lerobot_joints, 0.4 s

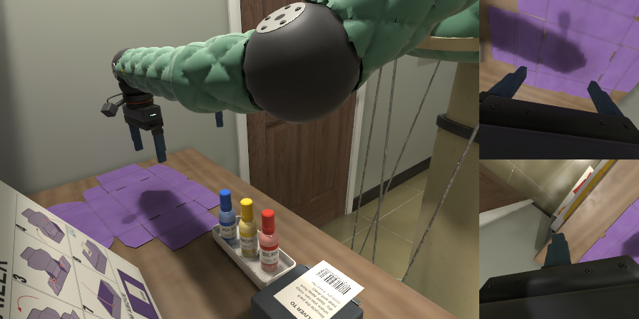R joints 3 35 -14 120 37 -110 45, 570 -333 143, -1 0 -100, 27 96 0, 0. L joints 61 12 -81 81 61 -88 -81, 781 -121 158, 0 0 -100, 54 -84 0, 110. Torso joints 931. Base. Camera 676 630 451, -15 -89 -42, -98 20 -6
{"right_j1.pos": 3.3, "right_j2.pos": 35.1, "right_j3.pos": -13.9, "right_j4.pos": 120.0, "right_j5.pos": 37.3, "right_j6.pos": -109.8, "right_j7.pos": 44.8, "right_grip.pos": 0, "left_j1.pos": 61.2, "left_j2.pos": 12.5, "left_j3.pos": -80.6, "left_j4.pos": 80.9, "left_j5.pos": 61.4, "left_j6.pos": -87.8, "left_j7.pos": -80.6, "left_grip.pos": 100, "t1.pos": 931.1, "forward.pos": 0.0, "left.pos": 0.0, "turn_left.pos": 0.0}

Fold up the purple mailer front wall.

{"right_j1.pos": 2.9, "right_j2.pos": 35.3, "right_j3.pos": -13.6, "right_j4.pos": 120.3, "right_j5.pos": 37.5, "right_j6.pos": -109.7, "right_j7.pos": 44.8, "right_grip.pos": 0, "left_j1.pos": 61.3, "left_j2.pos": 12.4, "left_j3.pos": -80.7, "left_j4.pos": 81.2, "left_j5.pos": 61.3, "left_j6.pos": -88.0, "left_j7.pos": -80.3, "left_grip.pos": 100, "t1.pos": 931.1, "forward.pos": 30.0, "left.pos": 51.8, "turn_left.pos": -1.8}
